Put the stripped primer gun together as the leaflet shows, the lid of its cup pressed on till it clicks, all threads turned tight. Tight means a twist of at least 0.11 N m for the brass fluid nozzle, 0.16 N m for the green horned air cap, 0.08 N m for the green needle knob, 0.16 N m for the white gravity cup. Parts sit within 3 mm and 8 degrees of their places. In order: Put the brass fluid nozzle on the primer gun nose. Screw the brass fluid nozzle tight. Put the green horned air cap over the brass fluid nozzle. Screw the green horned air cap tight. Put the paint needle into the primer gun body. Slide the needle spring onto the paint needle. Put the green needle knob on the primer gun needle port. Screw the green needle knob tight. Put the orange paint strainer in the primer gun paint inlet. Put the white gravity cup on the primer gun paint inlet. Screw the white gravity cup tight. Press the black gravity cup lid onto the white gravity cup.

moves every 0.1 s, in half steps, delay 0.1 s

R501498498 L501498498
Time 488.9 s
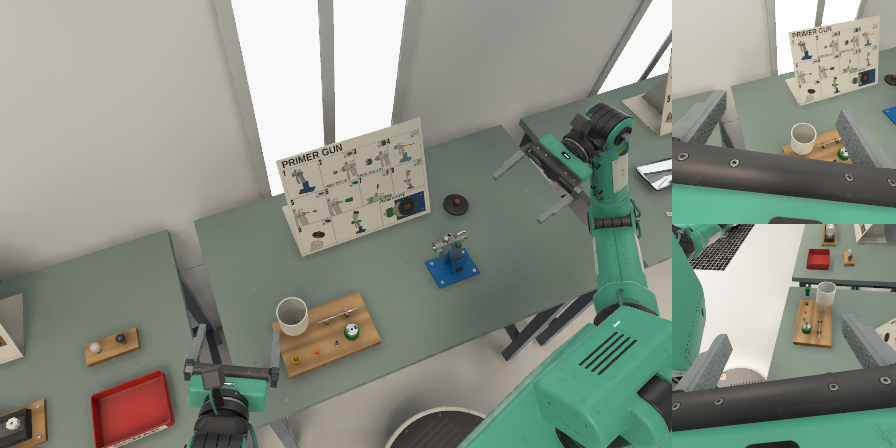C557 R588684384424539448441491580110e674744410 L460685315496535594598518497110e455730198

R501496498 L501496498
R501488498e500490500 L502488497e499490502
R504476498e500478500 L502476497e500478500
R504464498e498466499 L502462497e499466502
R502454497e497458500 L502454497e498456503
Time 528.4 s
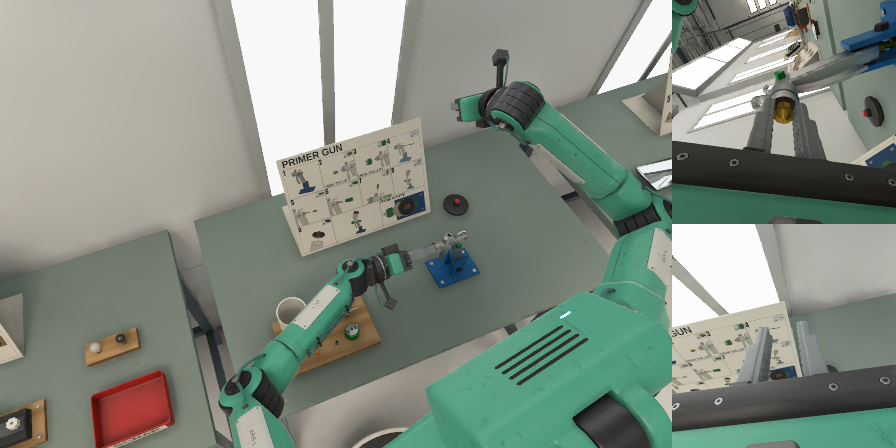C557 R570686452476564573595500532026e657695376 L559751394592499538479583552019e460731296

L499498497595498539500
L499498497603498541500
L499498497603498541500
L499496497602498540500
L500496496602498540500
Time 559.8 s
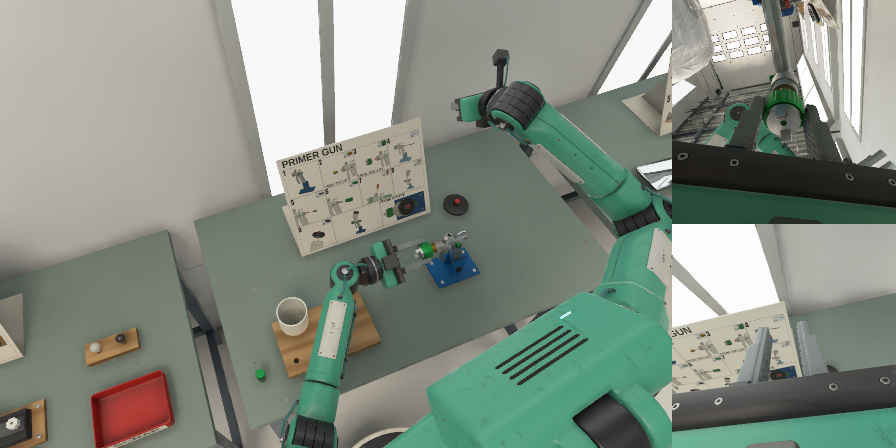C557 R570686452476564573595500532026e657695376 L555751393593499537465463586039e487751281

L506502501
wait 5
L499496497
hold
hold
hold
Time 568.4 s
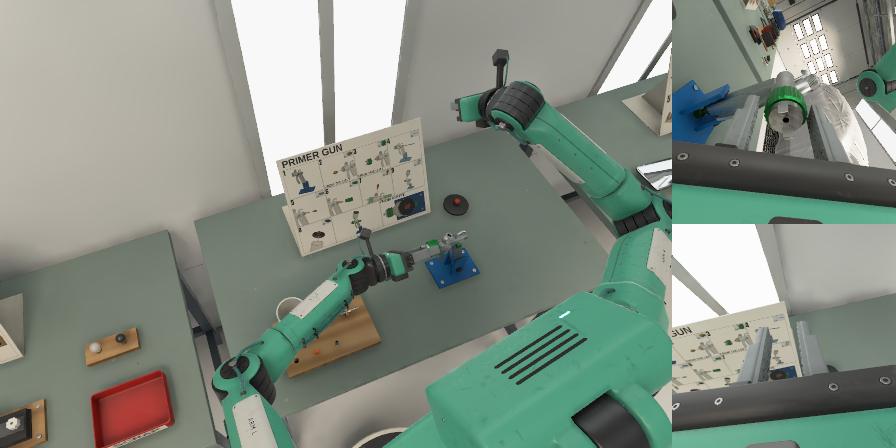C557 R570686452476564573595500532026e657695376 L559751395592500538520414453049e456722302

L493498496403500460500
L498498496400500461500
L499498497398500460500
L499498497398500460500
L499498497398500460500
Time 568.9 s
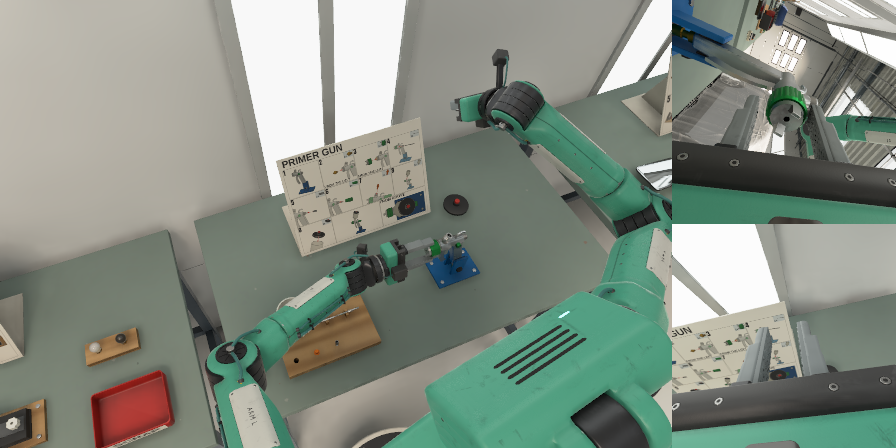C557 R570686452476564573595500532026e657695376 L558751395592500538484409539049e454714307

L499496497398500460500e504460525
L500498496398500460500
L500498496400500461500
L499498497400500461500
L499496497398500460500
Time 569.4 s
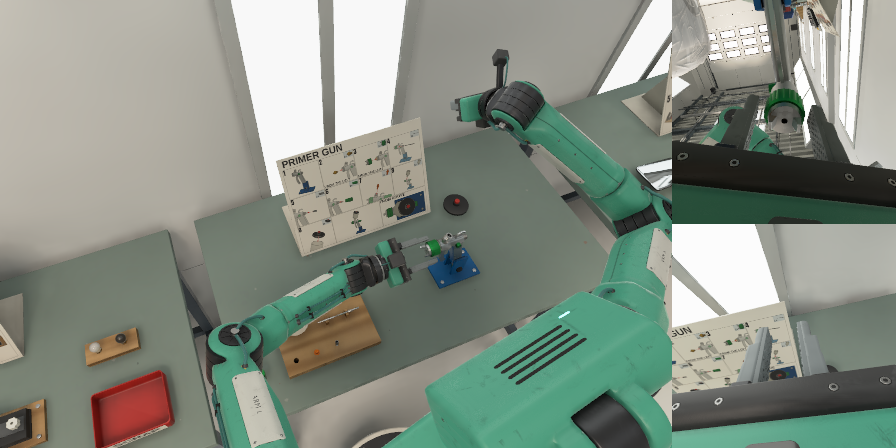C557 R570686452476564573595500532026e657695376 L558751395592500538462487592049e455705312

L499498497398500460500e516460525
L499498497398500460500
L499496497400500461500
L500498496400500461500
L498496496398500460500
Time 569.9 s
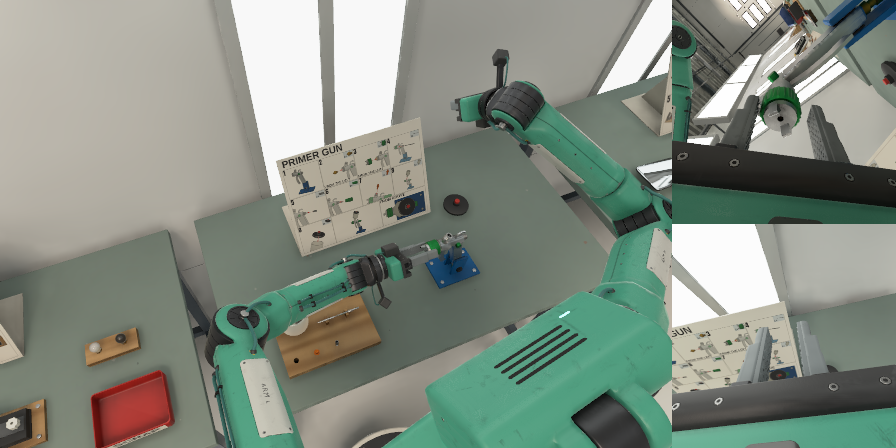C557 R570686452476564573595500532026e657695376 L558751395593500538479583552049e457696317

L498498496398500460500e509488508
L499496497400498461500e505500503
L500498496410498464500
L500498496444500477500
hold
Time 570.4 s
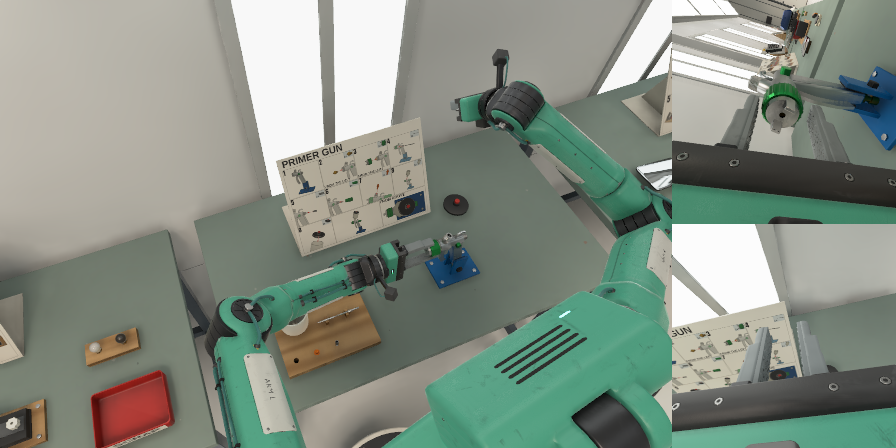C557 R570686452476564573595500532026e657695376 L558751395592500538509597477049e458694318

L499498497498500499500
L499496497500500500460
L499496497500500500460
L500502496502500501461
hold
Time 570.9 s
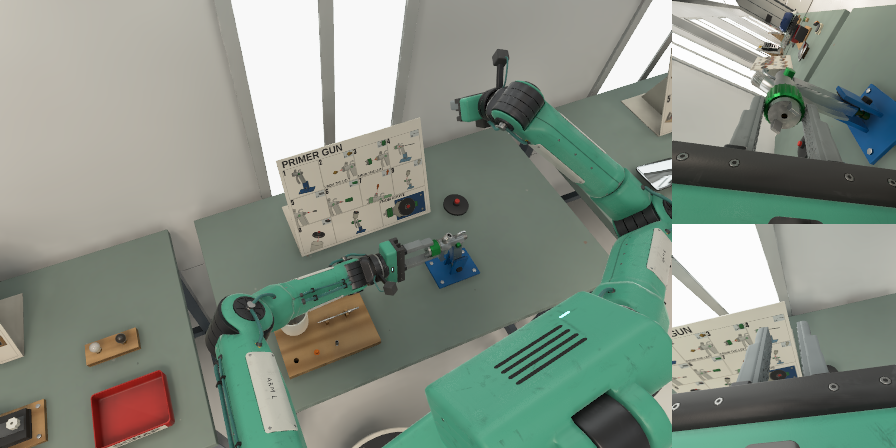C557 R570686452476564573595500532026e657695376 L558750395593500538511596474039e459694318

hold
L500502496526500511500
L500502496567500527500
L500502496595500539500
L500502496605500542500
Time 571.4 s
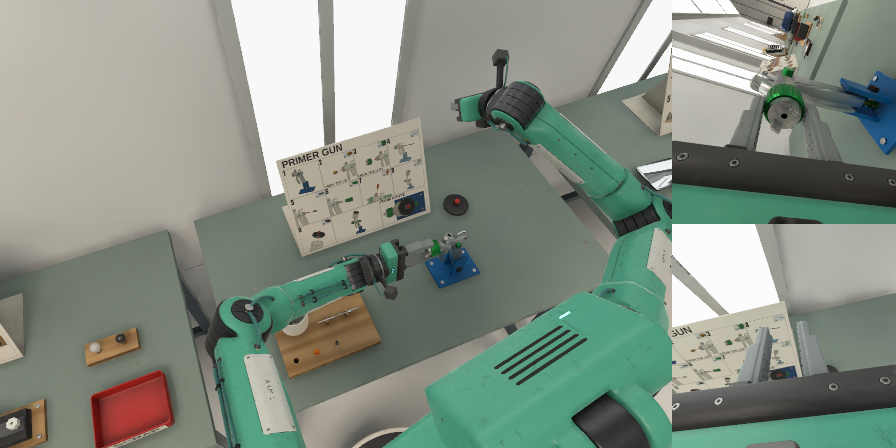C557 R570686452476564573595500532026e657695376 L558750395592500538498600505039e457697316

L500502496607500543500
L500502496605502542500
L502502497605502542500
L502502497607500543500e500532484
L502502497607500543500
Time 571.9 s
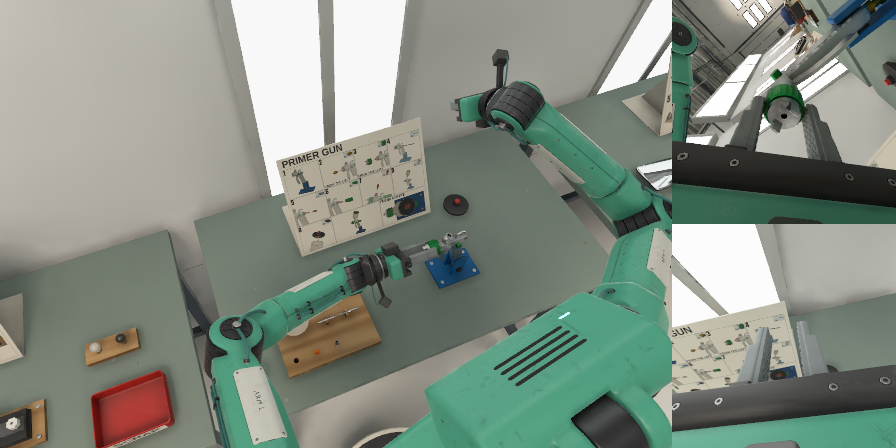C557 R570686452476564573595500532026e657695376 L558750395593500538466547582039e454706311

L501502498605500542500
L501502498607500543500
L501502498605500542500
L501502498605500542500
L501502498605500542500
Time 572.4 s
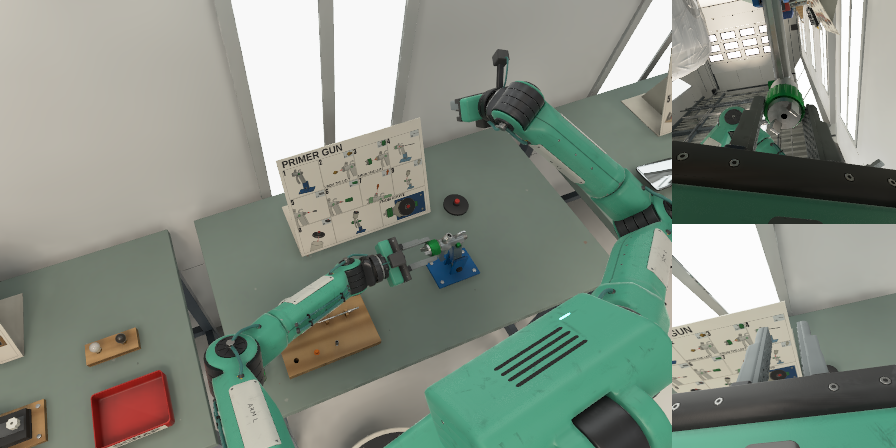C557 R570686452476564573595500532026e657695376 L558750394592500538468448579039e454716306

L502502501605500542500e511530485
L502500501607500543500
L502500501607500543500
L502500501608500541500
L502498501606500540500
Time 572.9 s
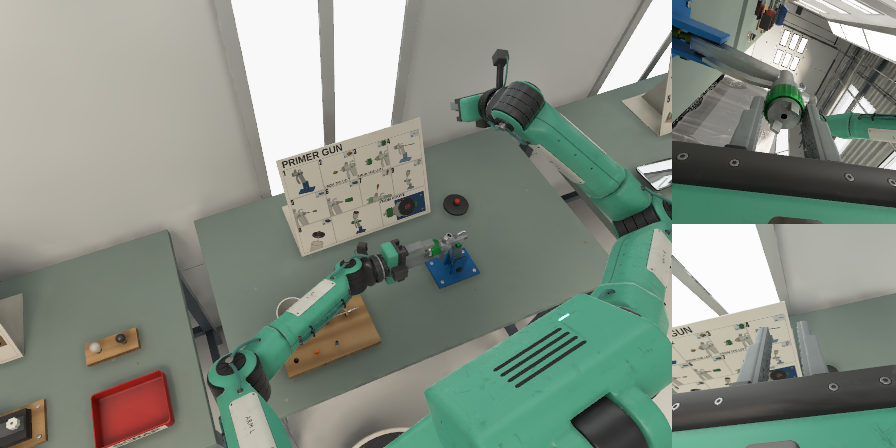C557 R570686452476564573595500532026e657695376 L558751394593501538501400499039e456724301

L502498501606500540500
L502496501606500540500e521528484
L502496501606500540500
L502496501609500540500
L502494501609500540500
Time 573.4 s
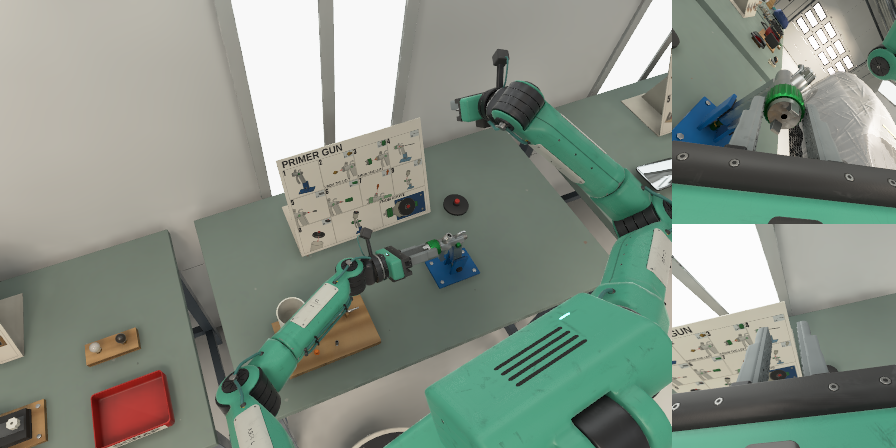C557 R570686452476564573595500532026e657695376 L558751394593501538533449421039e460732296

L502494501606500540500
L503494499606500540500e527522490
L503494499606502540500
L503494499606502540500
L503494499581502531500
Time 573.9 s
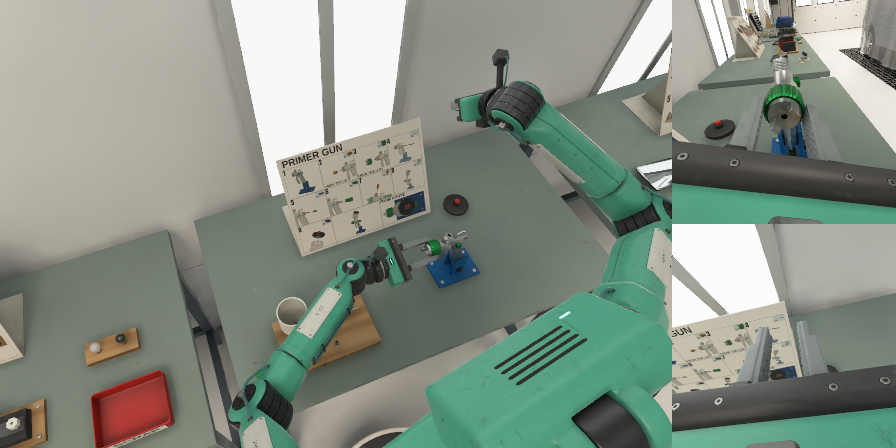C557 R570686452476564573595500532026e657695376 L558751395592501538533547419039e466739291

L503494499539500516500
hold
hold
L499498497500500500500
hold
hold
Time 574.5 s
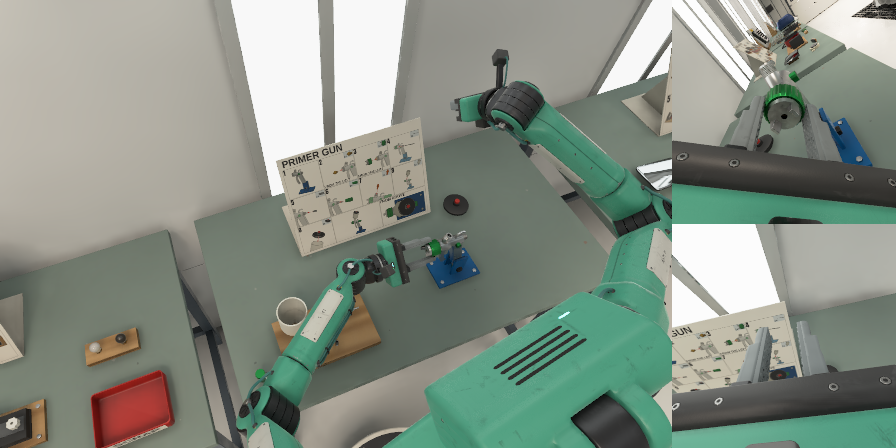C557 R570686452476564573595500532026e657695376 L558751395592501538527570434039e468740290

hold
L499498497500500500510
L499498497500500500509
hold
hold
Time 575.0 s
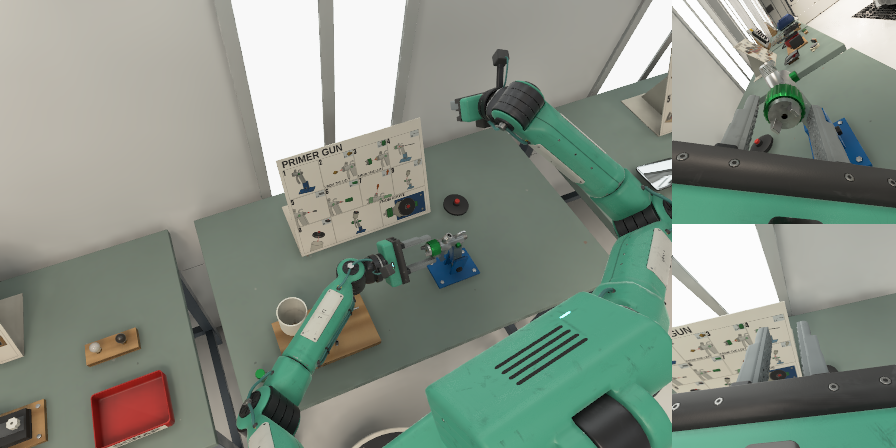C557 R570686452476564573595500532026e657695376 L558751395592501538527570434048e468740290

L500498496497500498500
L502496497465500484500
L504494498426500469500
L501496498405500461500
L499498497398500460500
